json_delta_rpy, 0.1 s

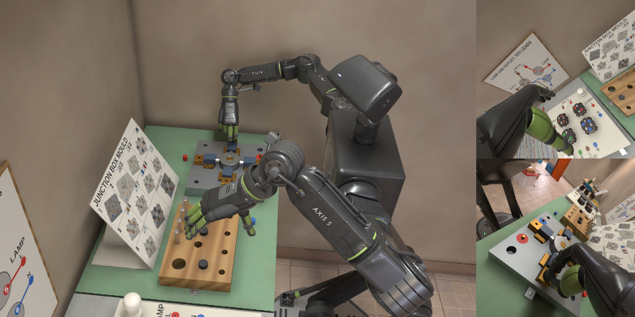R 407 -427 96, 0 0 -100, -9 100 0, 10, tips 11 35 122, 23 60 124, 6 62 124, -10 43 56, -22 42 51. L 351 389 471, 0 0 -100, -100 0 0, 96, tips 15 12 123, 21 -106 124, 4 -106 125, -13 -107 122, -28 -104 102. Base. Camera 278 1019 1173, 6 -77 -63, -99 -10 3

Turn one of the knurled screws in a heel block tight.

{"right": {"grip": 0.00, "thumb": {"thumb_x": -0.2, "thumb_y": -1.8, "thumb_z": 0.9}}}
